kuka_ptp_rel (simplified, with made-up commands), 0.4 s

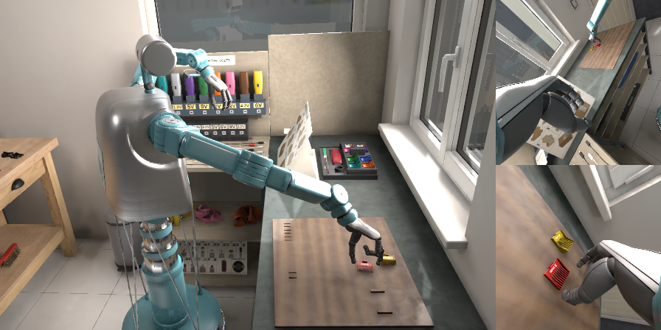R joints 84 62 -112 59 52 -43 58, 519 -644 51, -17 -27 -95, 81 -59 2, 38, tips 15 10 124, 16 83 125, 6 44 74. L joints 141 63 -112 132 109 -55 13, 372 160 353, 0 0 -100, -58 82 0, 30, tips 15 -24 125, 21 -69 125, 4 -69 125. Torso joints 324. Base. Camera -190 -1416 878, 36 83 -44, 91 -42 -5

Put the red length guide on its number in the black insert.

R: PTP_REL {A1 -3.76, A2 -2.71, A3 0.35, A4 -4.30, A5 0.00, A6 2.92, A7 1.33}
L: GRIP(29.9)
